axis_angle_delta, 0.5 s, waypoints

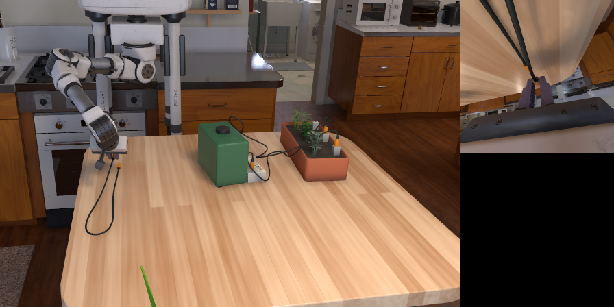R 636 -100 52, -71 8 -70, -11 -99 1, 12. Base. Camera 2193 -26 737, -90 19 -40, 19 98 4

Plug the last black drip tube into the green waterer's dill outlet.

position: 1.4 16.0 11.5; rotation: -0.20 -0.88 -0.43 22.3; gripper: 0.0
base: 0.0 0.0 0.0
